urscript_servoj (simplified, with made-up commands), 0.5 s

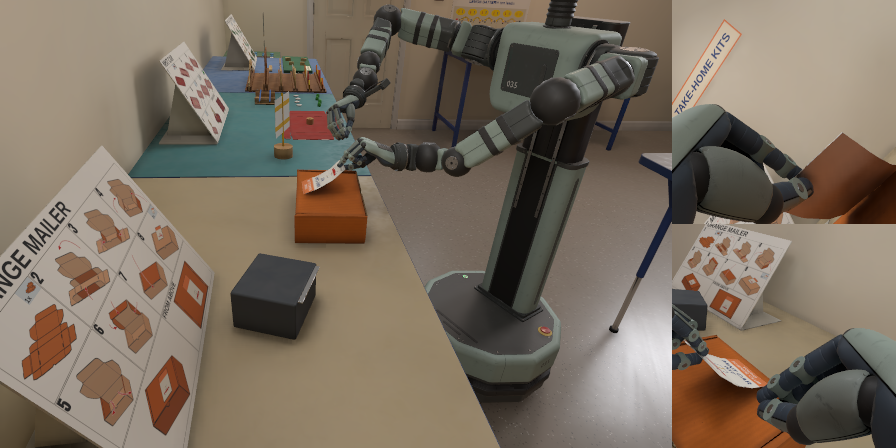R joints 111 55 48 107 1 15 -33, 594 -167 965, 25 62 -74, 96 -10 25, 0, tips 13 37 103, 19 44 106, 4 41 105, -10 42 102. L joints 88 7 43 74 -39 46 -78, 669 -60 931, 74 -34 -58, -52 25 -82, 0, tips 14 -34 104, 14 -43 105, 5 -37 56, -8 -35 49. Torso joints 718. Base. Camera 1216 713 1318, -49 -71 -50, -84 55 4
right: servoj([1.9386, 0.9656, 0.8297, 1.8676, 0.0260, 0.2633, -0.5844])
right: rq_move(255)
right: set_thumb([0.013, 0.037, 0.103])
right: set_index([0.019, 0.044, 0.106])
right: set_middle([0.004, 0.041, 0.105])
right: set_ring([-0.010, 0.042, 0.102])
left: servoj([1.5352, 0.1276, 0.7500, 1.2877, -0.6822, 0.8093, -1.3662])
left: rq_move(255)
left: set_thumb([0.014, -0.034, 0.104])
left: set_index([0.014, -0.043, 0.105])
left: set_middle([0.005, -0.037, 0.056])
left: set_ring([-0.008, -0.035, 0.049])
set_torso([0.718])
set_base([0.000, 0.000, 0.0000])

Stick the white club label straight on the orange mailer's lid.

right: servoj([1.9390, 0.9666, 0.8294, 1.8666, 0.0258, 0.2612, -0.5852])
right: set_thumb([0.013, 0.038, 0.103])
right: set_index([0.018, 0.041, 0.105])
right: set_middle([0.004, 0.040, 0.105])
left: servoj([1.4693, 0.1276, 0.7127, 1.2734, -0.7449, 0.8035, -1.3943])
left: set_thumb([0.015, -0.037, 0.102])
left: set_index([0.015, -0.040, 0.104])
left: set_middle([0.005, -0.037, 0.057])
left: set_ring([-0.008, -0.034, 0.050])
set_base([0.000, 0.000, 0.0003])
